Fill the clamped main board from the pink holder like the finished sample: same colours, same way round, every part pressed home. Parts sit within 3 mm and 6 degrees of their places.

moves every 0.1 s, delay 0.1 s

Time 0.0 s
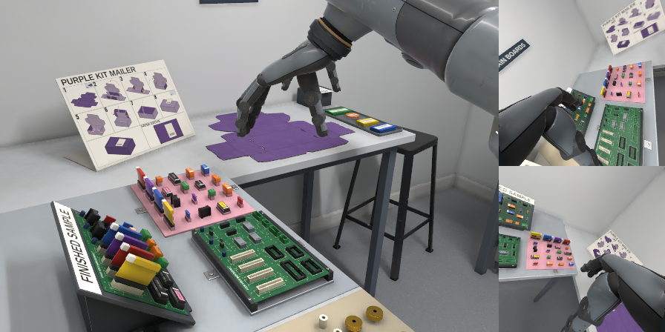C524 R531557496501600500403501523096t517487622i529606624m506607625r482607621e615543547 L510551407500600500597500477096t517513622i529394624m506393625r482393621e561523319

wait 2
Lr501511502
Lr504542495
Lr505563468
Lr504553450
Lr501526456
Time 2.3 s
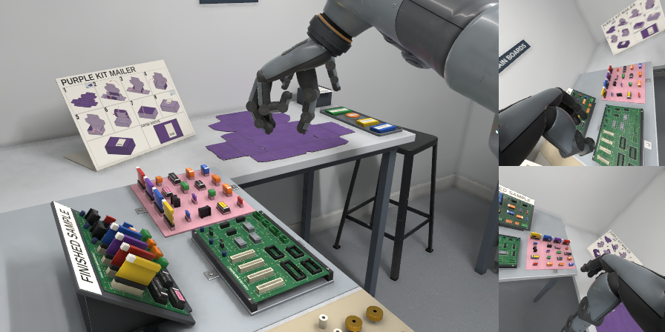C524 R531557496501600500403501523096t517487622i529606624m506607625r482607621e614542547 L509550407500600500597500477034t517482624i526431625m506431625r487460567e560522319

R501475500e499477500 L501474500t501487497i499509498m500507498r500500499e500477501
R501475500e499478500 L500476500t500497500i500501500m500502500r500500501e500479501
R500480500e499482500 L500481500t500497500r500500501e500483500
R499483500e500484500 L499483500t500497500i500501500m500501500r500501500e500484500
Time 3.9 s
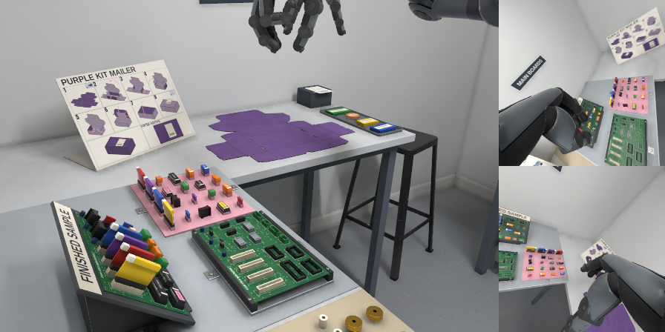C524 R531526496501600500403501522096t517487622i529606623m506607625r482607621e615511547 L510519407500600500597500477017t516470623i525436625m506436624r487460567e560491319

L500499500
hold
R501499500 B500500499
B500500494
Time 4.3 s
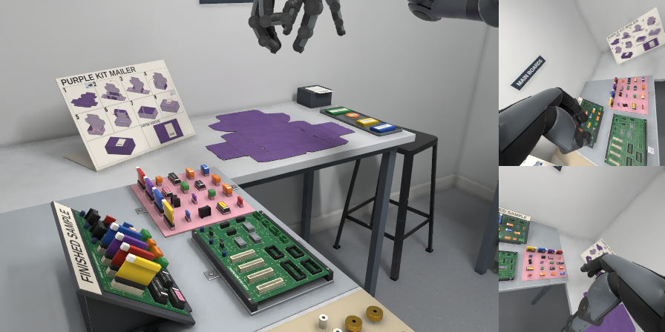C524 R531526496501600500403501523096t517487622i529606623m506607625r482607621e615511547 L510519407500600500597500477017t516470623i525436625m506436624r487460567e561491319

B500500486
B500500475
B500500466
R501500502 B500500457
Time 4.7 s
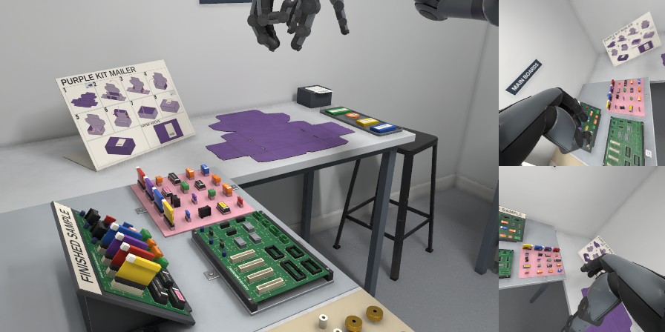C524 R535525501501600500404501527096t517487622i529606623m506607625r482607621e619511548 L509519413500600500596500473017t516470623i525436625m506436624r487460567e557491322

L501499502 B500500450
B500500444
R501499501 B500500438
L500500501 B500500431
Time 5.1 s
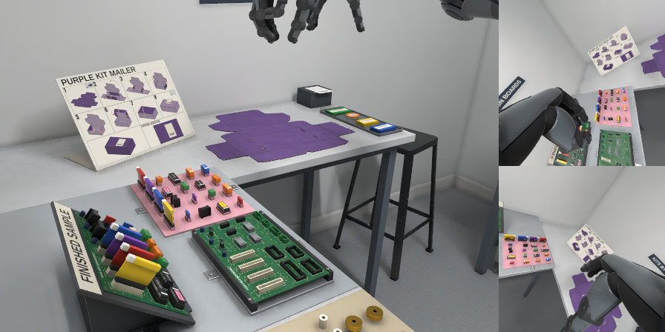C524 R549526517501600500409501541096t517487622i529606623m506607625r482607621e638511550 L510519435500600500591500459017t516470623i525436625m506436624r487460567e544491336

B500500426
B500500422
B500500419
R501500500 B500500417
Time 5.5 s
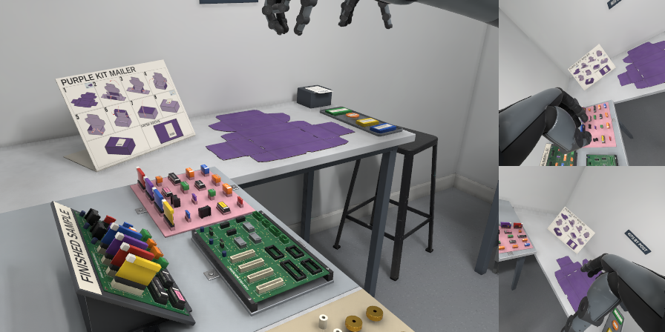C524 R573525535501600500420501560096t517487622i529606623m506607625r482607621e666511548 L517519464500600500580500440017t516470623i525436625m506436624r487460567e529491359

B500500416
B500500415
B500500416
B500500419
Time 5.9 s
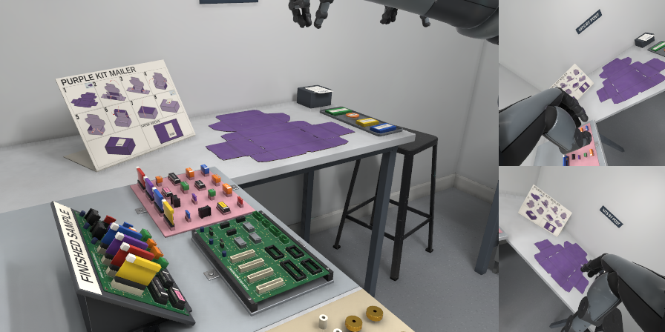C524 R604525549501600500438501578096t517487622i529606623m506607625r482607621e698511539 L532519494500600500562500422017t516470623i525436625m506436624r487460567e517491389

B500500423
B500500426
B500500430
B500500436
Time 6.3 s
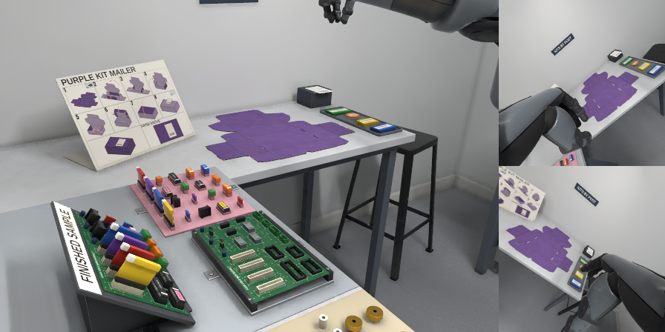C524 R635526555501600499457501590096t517487622i529606623m506607625r482607621e724511523 L552519517500600500543500410017t516470623i525436625m506436624r487460567e514491419

B500500444
B500500451
L499500499 B500500458
R498500499 B500500467
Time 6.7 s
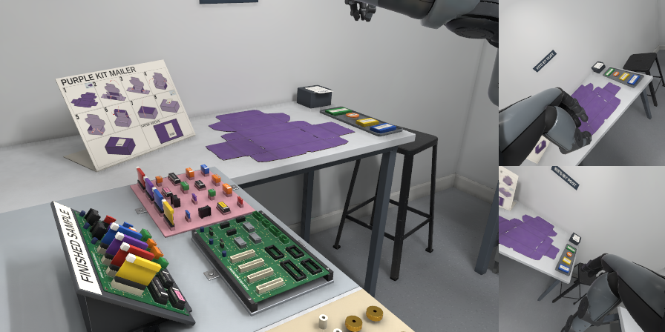C524 R657526555500600499472501596096t517487622i529606623m506607625r482607621e741511508 L569519531500600500527500404017t516470623i525436625m506436624r487460567e516491442

B500500476
L498500499 B500500485
R498499500 B500500493
B504500499
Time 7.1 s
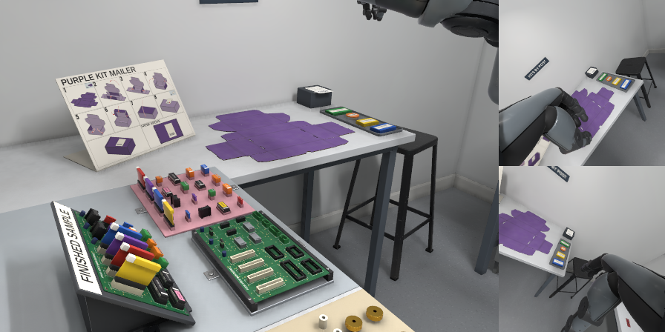C524 R666526553500600499479501598096t517487622i529606623m506607625r482607621e747511500 L576519536500600500521500402017t516470623i525436625m506436624r487460567e518491452

B511500501
L499500501 B520500501
B528500500
B537500500
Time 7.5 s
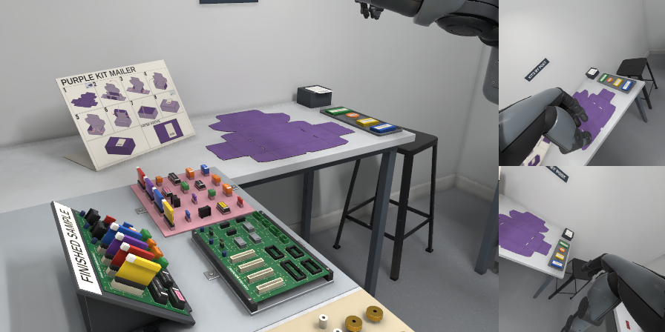C524 R665525556500600500479500598096t517487622i529606623m506607625r482607621e746511504 L575518538500600501521501402017t516470623i525436625m506436624r487460567e517491456

B544500500
B551500500
B556500500
B560500500
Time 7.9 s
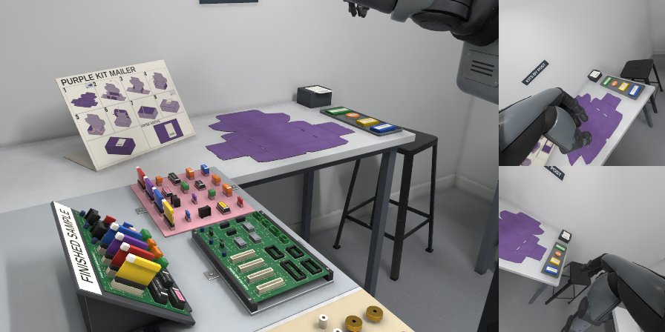C524 R660525578501600499479501598096t517487622i529606623m506607625r482607621e743511522 L571518560500600500521500402017t516470623i525436625m506436624r487460567e513491474

B564500500
B567500500
B568500500
B570500500
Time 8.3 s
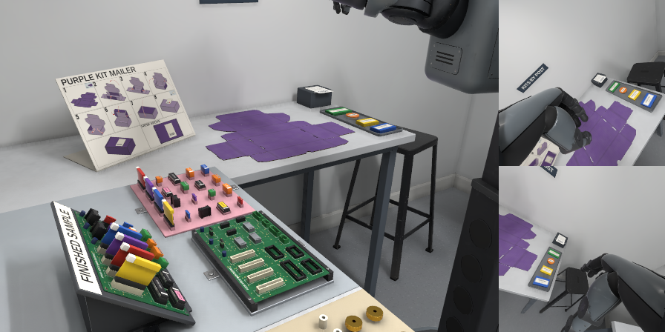C524 R654525605501600499479501598096t517487622i529606623m506607625r482607621e737511548 L565519587500600500521500402017t516470623i525436625m506436624r487460567e508491500

B569500500
B567500500
B563500500
B560500500
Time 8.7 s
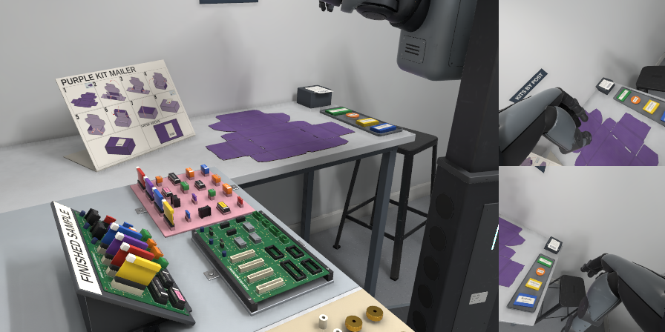C524 R648526634501600499479501598096t517487622i529606623m506607625r482607621e731511577 L559519616500600500521500402017t516470623i525436625m506436624r487460567e502491529

B555500500
B548500500
B542500500
B534500500
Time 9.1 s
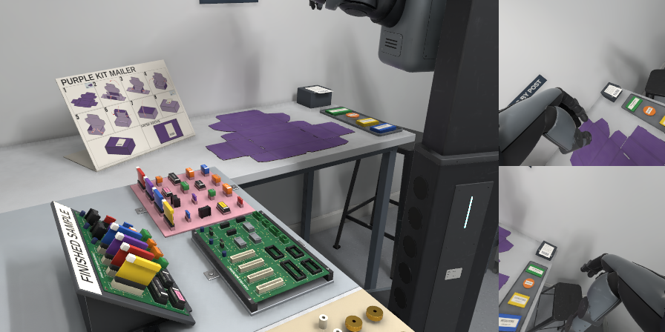C524 R643526657501600499479501598096t517487622i529606623m506607625r482607621e726511600 L554519639500600500521500402017t516470623i525436625m506436624r487460567e497491552

B526500500
B517500500
B509500500
B502500503
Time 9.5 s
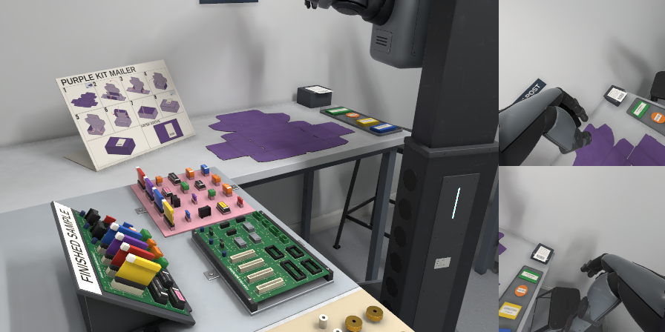C524 R641526667501600499479501598096t517487622i529606623m506607625r482607621e723511612 L552519649500600500521500402017t516470623i525436625m506436624r487460567e494491564

B500500510
B500500519
B500500530
L497501501 B500500539
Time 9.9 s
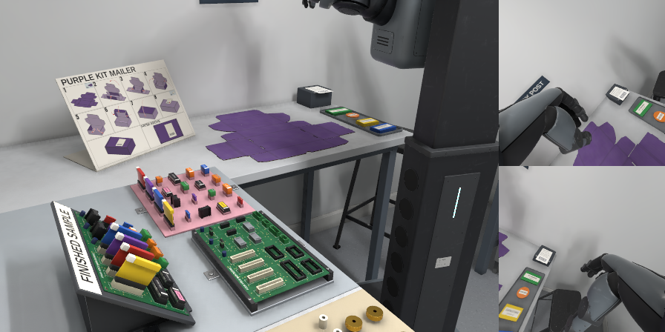C524 R637525666500600499475501597096t517487622i529606623m506607625r482607621e721511615 L548518645500600500525500403017t516470623i525436625m506436624r487460567e493491561

R497500501 B500500547
B500500554
B500500560
B500500567
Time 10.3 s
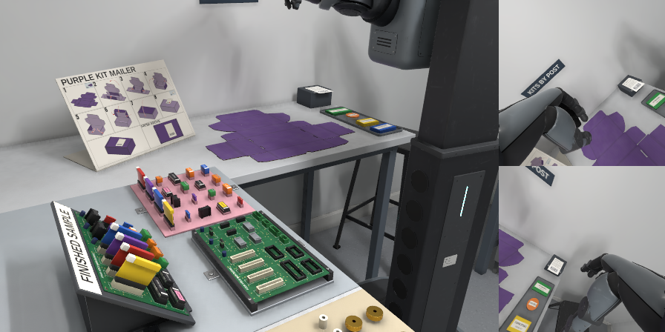C524 R616525668501600499462501592096t517487622i529606623m506607625r482607621e709511628 L532519634500600500538500408017t516470623i525436625m506436624r487460567e490491544

B500500572
L499500499 B500500577
R499500499 B500500581
B500500583
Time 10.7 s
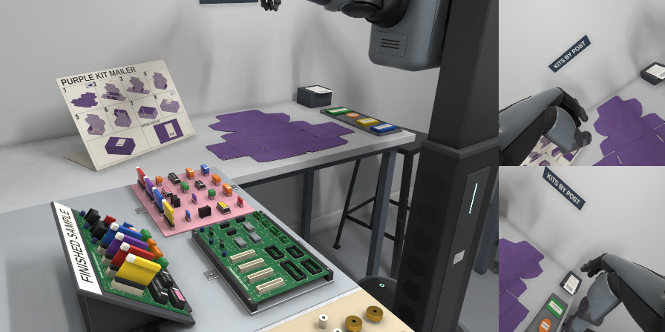C524 R587525664501600499443501582096t517487622i529606623m506607625r482607621e687511645 L512519613500600500557500418017t516470623i525436625m506436624r487460567e491491517

L500500499 B500500584
B500500584
B500500583
B500500580
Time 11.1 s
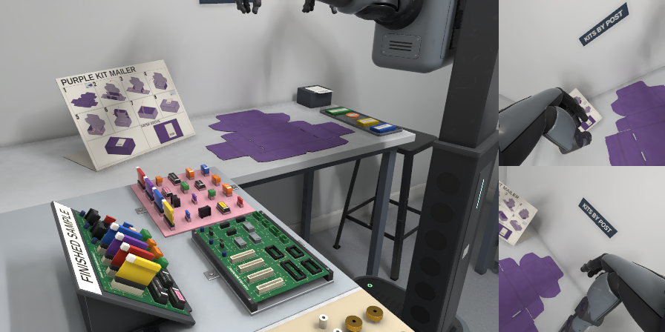C524 R555525652501600500424501565096t517487622i529606623m506607625r482607621e657511658 L495519583500600500576500435017t516470623i525436625m506436624r487460567e498491485

B500500577
B500500574
B500500568
B500500561
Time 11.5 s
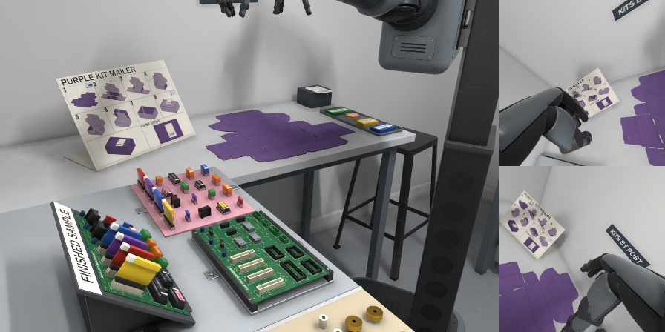C524 R530525634501600500412501547096t517487622i529606623m506607625r482607621e627511663 L487519554500600500588500453017t516470623i525436625m506436624r487460567e512491459

B500500553
R501500501 B500500546
L501500502 B500500537
R501500501 B500500528
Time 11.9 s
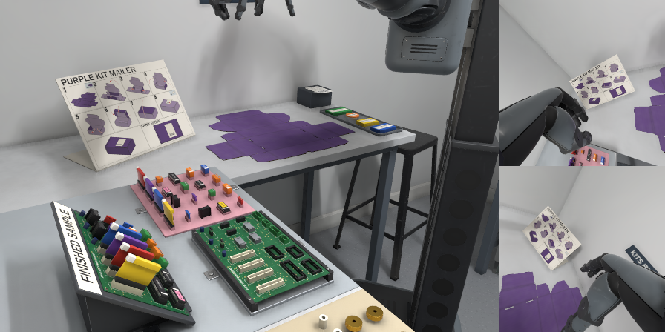C524 R516525619501600500405501533096t517487622i529606623m506607625r482607621e605511662 L485519534500600500595500467017t516470623i525436625m506436624r487460567e525491442

B500500519
R501500502 B500500510
L500499502
hold
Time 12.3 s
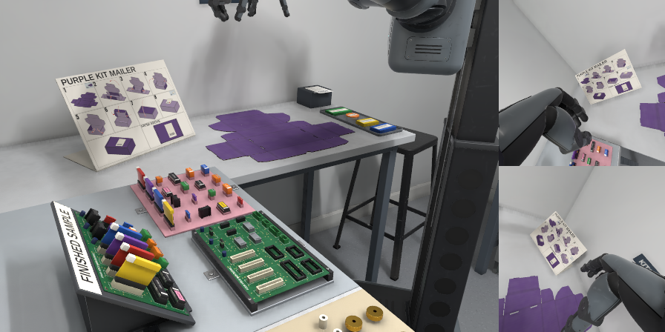C524 R511525614501600500404501528096t517487622i529606623m506607625r482607621e597511661 L485519527500600500596500472017t516470623i525436625m506436624r487460567e531491437

hold
hold
hold
hold
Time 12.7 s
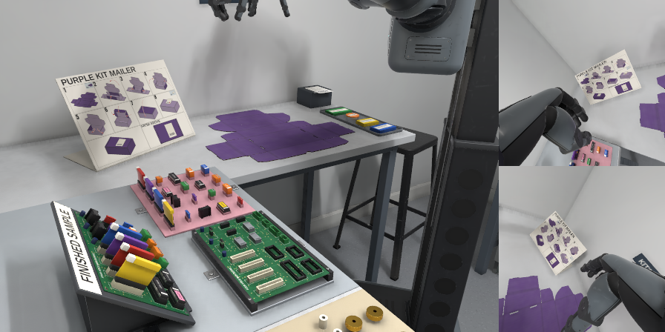C524 R512525615501600500404501528096t517487622i529606623m506607625r482607621e598511661 L485519528500600500596500472017t516470623i525436625m506436624r487460567e531491437

hold
L501501503502499499500
L502504507505498498500
L502507510508497496500
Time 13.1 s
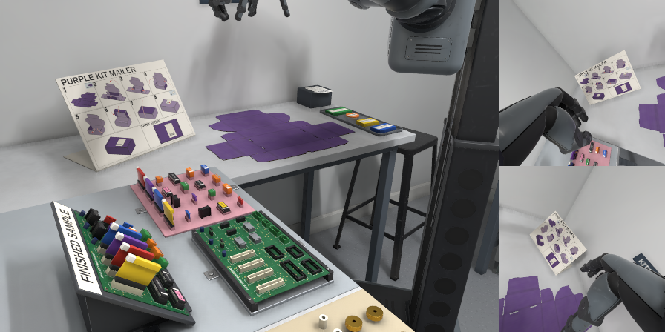C524 R512525615501600500404501528096t517487622i529606623m506607625r482607621e598511661 L485519529501600502596500473017t516470623i525436625m506436624r487460567e531491437

L503509513510496494500
L504509517514494492500e496513501
L506511521517492490500e495517502
L507512524520490488500e496519501
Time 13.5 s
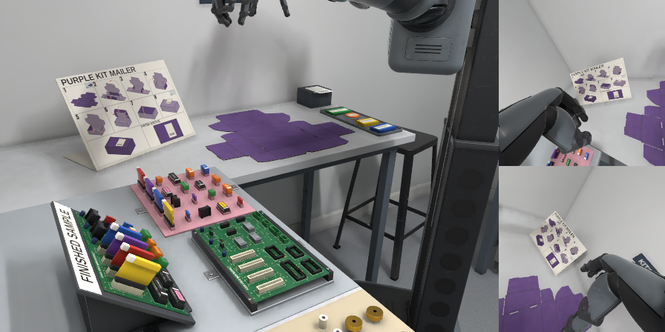C524 R512525615501600500404501528096t517487622i529606623m506607625r482607621e598511661 L487523536510598520598495479017t516470623i525436625m506436624r487460567e529494437

L507511526523488485500e497522500
L508510527525486482500e498525499
L507508527527484479500e498527500
L506506526528482476500e501529498
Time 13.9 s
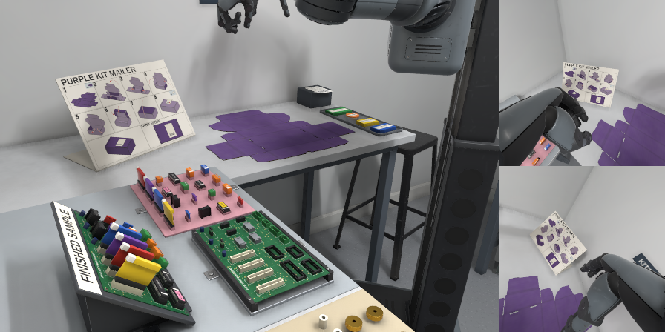C524 R512525615501600500404501528096t517487622i529606623m506607625r482607621e598511661 L490527548524581554597476493017t516470623i525436625m506436624r487460567e528504438

L504504523530480472500e504533497
L502502520531478468500e506535498
L498500515533476464500e510539497
L492494511535475461500e513539496
